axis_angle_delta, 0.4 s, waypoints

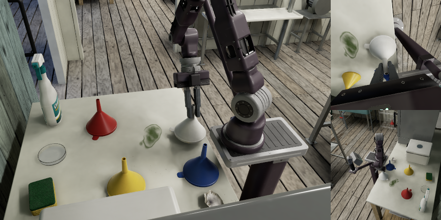R 210 -158 114, 0 45 -89, -100 -1 0, 17. Camera 487 527 692, -20 -77 -61, -97 23 3

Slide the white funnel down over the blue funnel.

position: 0.6 2.9 10.3; rotation: -0.12 -0.04 0.99 24.6; gripper: 1.3
